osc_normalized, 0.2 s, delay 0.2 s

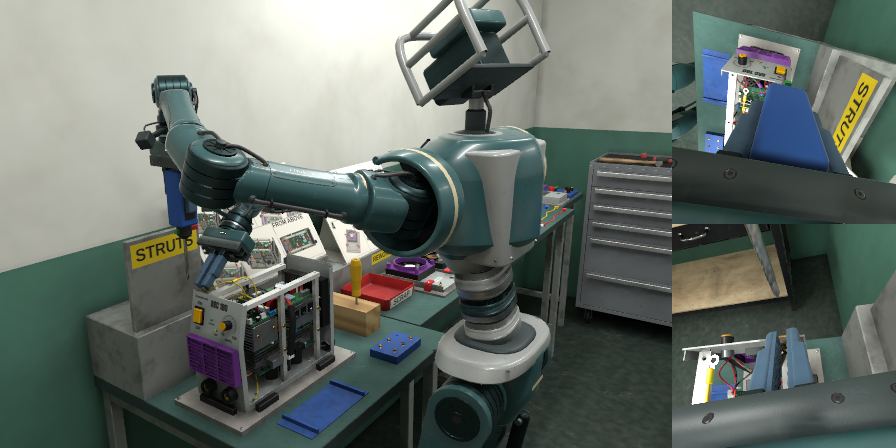R 462 314 1065, -9 76 -65, 99 11 0, 8. L 461 352 1235, 0 0 -100, 100 1 0, 42. Base. Camera -421 1026 1480, 59 -77 -26, -80 -60 -2

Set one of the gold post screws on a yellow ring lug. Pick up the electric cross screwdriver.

[0.000, 0.004, -0.006, -0.049, 0.014, -0.123, 1.00, 0.000, 0.000, 0.000, 0.000, 0.000, 0.000, 0.42, 0.000, 0.000, 0.000]
